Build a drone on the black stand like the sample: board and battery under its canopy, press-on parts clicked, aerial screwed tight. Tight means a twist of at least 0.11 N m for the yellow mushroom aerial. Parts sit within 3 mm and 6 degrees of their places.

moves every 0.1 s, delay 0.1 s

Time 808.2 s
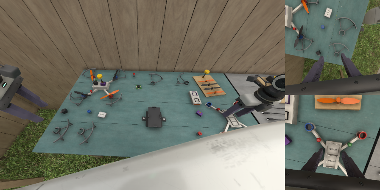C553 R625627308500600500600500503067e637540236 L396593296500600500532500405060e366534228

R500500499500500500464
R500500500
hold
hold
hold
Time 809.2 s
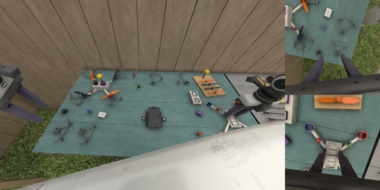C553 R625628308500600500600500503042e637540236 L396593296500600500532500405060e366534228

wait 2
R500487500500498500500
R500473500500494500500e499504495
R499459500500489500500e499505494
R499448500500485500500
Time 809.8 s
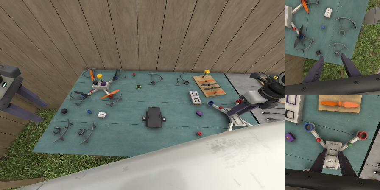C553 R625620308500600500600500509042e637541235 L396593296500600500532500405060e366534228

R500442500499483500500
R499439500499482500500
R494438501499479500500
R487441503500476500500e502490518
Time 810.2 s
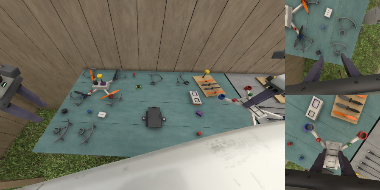C553 R624594308500600500594500535042e637540234 L396593296500600500532500405060e366534228

R476454506500470500500e501483521 Le501500500
R464470508499464500500e500486526 Le501500500
R452490510499460500500
R445506511500460500500
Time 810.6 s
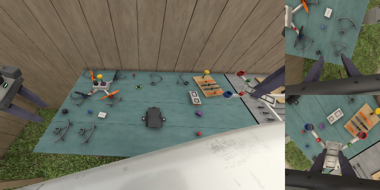C553 R612577311500600500566500575042e638536243 L396594296500600500532500405060e366534228

R442514509500461500500
R440518506500462501500
R440519504500462501500
R440519501500462501500
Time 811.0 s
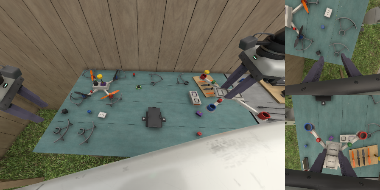C553 R586583314501600500513500599042e636534259 L396593296500600500532500405060e366534228

R440519498500462501500
R441519495500462501500
R441519492500462501500
R441519490500463501500e469505548
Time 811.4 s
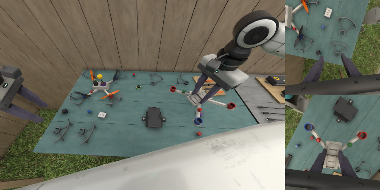C553 R560592313501600500455500589042e628536279 L396593296500600500532500405060e366534228

R442519488500463501500e463504546
R443518486500463501500e458506544
R444518484500462501500
R447519483500463501500
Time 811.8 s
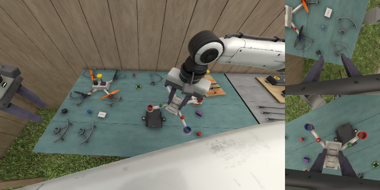C553 R535600307501600500414501550042e612537300 L396593296500600500532500405060e366534228

R457519486500469501500
R469518490500476501500
R483516494500486501500
R492513497500494501500
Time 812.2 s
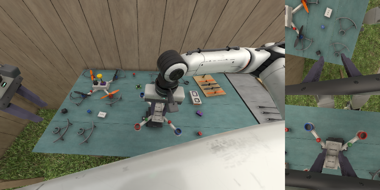C553 R518608302500600500400500509042e593543312 L396593296500600500532500405060e366534228

R497509499500498500500
R498506500500499500500
R499504500500499500500
hold
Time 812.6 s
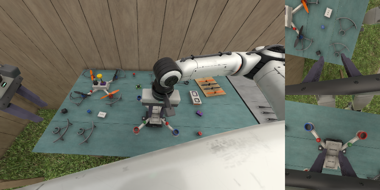C553 R516612301500600500400500505042e591545313 L396593296500600500532500405060e366534228

R500500500
R500500500
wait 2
R500506500
R500512500
R500512500
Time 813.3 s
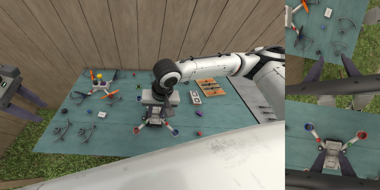C553 R516613301500600500400500505042e590546313 L396593296500600500532500405060e366534228

R500508500
R500507500
R500506500
R500504500
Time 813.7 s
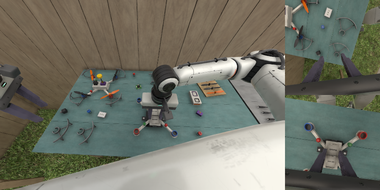C553 R516617301500600500400500505042e591548312 L396593296500600500532500405060e366534228

hold
hold
R500500500500500500513
hold
hold
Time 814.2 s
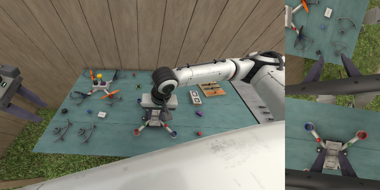C553 R516618301500600500400500505042e590549312 L396593296500600500532500405060e366534228

hold
hold
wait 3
R500489501500501500500
R499479505500504500483
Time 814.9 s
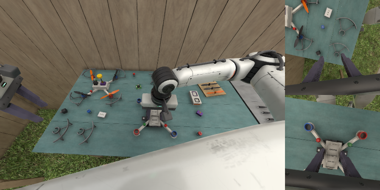C553 R516618301500600500400500505055e590549312 L396593296500600500532500405060e366534228

R494479517500511500500
R489486530500519500500e491488505
R485493542500526500500e487492506
R482500550500530500500
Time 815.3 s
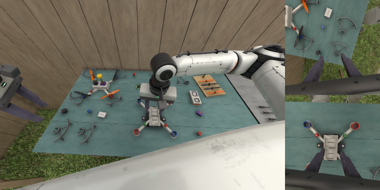C553 R514611308500600500402500521048e589544314 L396593296500600500532500405060e366534228

R480503554501531500500
R480504555501530500500
R480504556501530500500
R481504556501530500500
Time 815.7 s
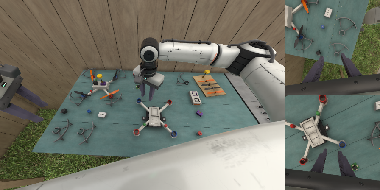C553 R506611331500600499422501562038e579545317 L396593296500600500532500405060e366534228

R481504555502531501500
R481504552502531501500e462498504
R485508543501527500500e463497502
R488512533502520500500e469501500
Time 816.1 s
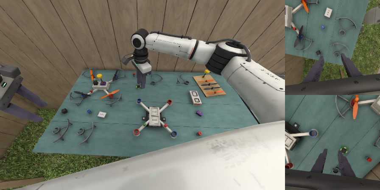C553 R497613355500600499458501591038e563545319 L396593296500600500532500405060e366534228

R493515521502513500500e480507498
R497516511501507500500e488509498
R498511504e495505499
hold
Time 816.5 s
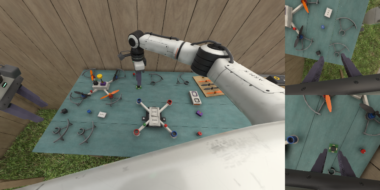C553 R494619365500600499480501598038e553547318 L396593296500600500532500405060e366534228

R500500500
R501500501501500500500
R500500501
R500501500
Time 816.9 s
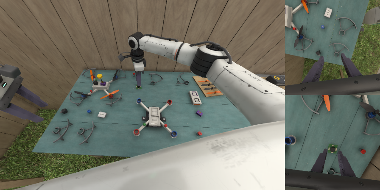C553 R494619365500600500480500598038e553547318 L396593296500600500532500405060e366534228

R500510499
R500519500
R500521500
R500517500
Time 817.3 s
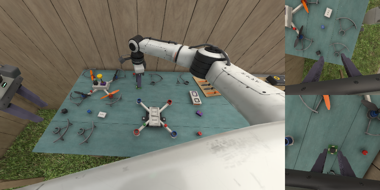C553 R494624365500600500480500598038e552549318 L396593296500600500532500405060e366534228

R499510500
R500503500
hold
R501500500500500500470
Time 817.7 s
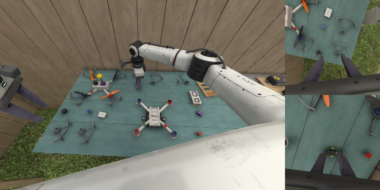C553 R494628365500600500480500598038e551552317 L396593296500600500532500405060e366534228

hold
hold
hold
hold
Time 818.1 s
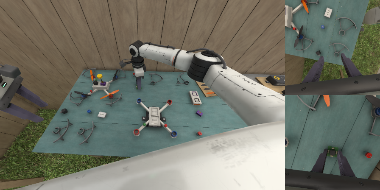C553 R494628365500600500480500598025e552552317 L396593296500600500532500405060e366534228

hold
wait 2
R500487499500498500500
R501474497500496500500
R504463487500492500500
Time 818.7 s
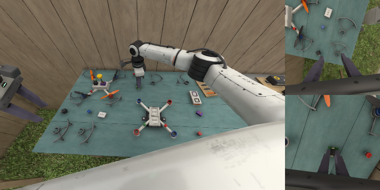C553 R494626365500600500478500598017e552551318 L396593296500600500532500405060e366534228

R508459475500487500500e529481504
R513466463499477500500e535484502
R516479454499468500500e537491499
R518489447499466500500e535496497
